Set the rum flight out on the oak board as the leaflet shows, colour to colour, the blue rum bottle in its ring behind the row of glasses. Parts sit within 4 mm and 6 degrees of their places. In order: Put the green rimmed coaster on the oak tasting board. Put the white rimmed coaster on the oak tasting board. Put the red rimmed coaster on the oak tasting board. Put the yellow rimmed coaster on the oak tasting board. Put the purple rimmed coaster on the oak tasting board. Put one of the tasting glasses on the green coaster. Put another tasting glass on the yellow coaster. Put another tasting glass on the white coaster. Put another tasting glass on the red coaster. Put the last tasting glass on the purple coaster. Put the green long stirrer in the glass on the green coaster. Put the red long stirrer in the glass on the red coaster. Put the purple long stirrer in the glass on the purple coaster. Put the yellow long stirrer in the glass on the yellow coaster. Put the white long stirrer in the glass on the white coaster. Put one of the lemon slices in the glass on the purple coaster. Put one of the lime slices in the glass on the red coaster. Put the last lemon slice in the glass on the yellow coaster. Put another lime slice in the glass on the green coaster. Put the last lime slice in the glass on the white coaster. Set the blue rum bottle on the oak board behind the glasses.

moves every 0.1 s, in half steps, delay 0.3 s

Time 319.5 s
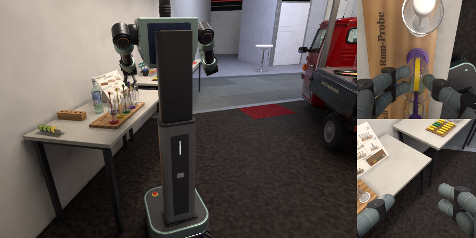C522 R506534718462564566587500550058t500462645i512537646m488536646e556563646 L396605698498600500598502480016t500517645i512484647m488484647e415557620

R566540513488494493500t500512500i500488500m500489500 L497452510506500499500
R579548516485492490500t500511500i500489500m500489500 L487442513514498495500
R586552517481490488500t500502500i500499500m500499500 L476432517522496494500
R588554518480490487500t500508497i500494498m500494498 L466422517529494492500
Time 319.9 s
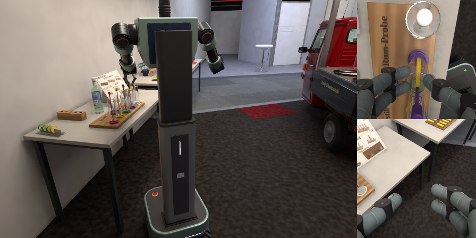C522 R515540721462570560585500553033t500474645i512525646m488525646e572557644 L396597700498600503598502480016t500517645i512484647m488484647e415554622

R585552518483490486500t500503500i500496500m500496500 L462418513533494493500
R585554518483490486500i500496501m500497501 L461418505535494494500
R585554518483490486500i500498501m500498501 L465416496536494493500
R577548515484492488500t500503499i500498499m500498499 L469414481535494491500
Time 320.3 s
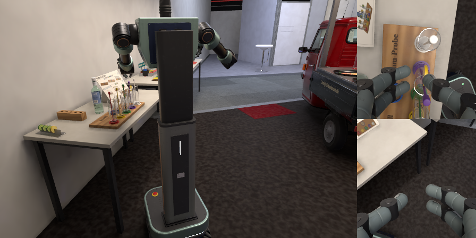C522 R535552725465581547581500559018t500483644i512518645m488518645e588548639 L390581705502597523599501484016t500517645i512484647m488484647e409555621

R564540512489492489500t500511496i500491497m500491497 L472412465535492494500
R545526507492494491500t500502500i500498500m500498500 L477416449534490496500
R528516504495498493500t500505498i500495499m500496499 L484418436531488496500
R511508499t500494503i500504502m500503502 L490418431531486496500
